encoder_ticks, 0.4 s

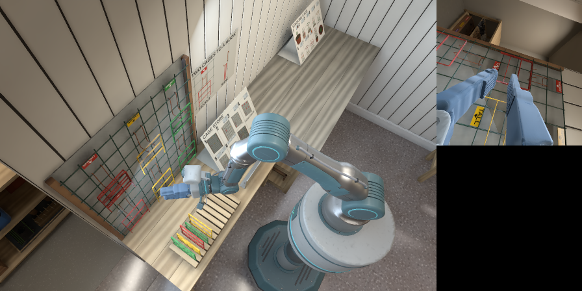R joints -21 52 120 -23 -80 93, 623 326 447, 73 69 -4, 2 3 100, 24. Torso joints 419. Base. Camera 254 536 1467, 27 -42 -87, -82 -57 2
1812,2640,3409,1788,1135,3102,24,419,0,0,2048

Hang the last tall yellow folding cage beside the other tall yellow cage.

1938,2743,3347,1462,1093,3108,24,419,0,0,2048
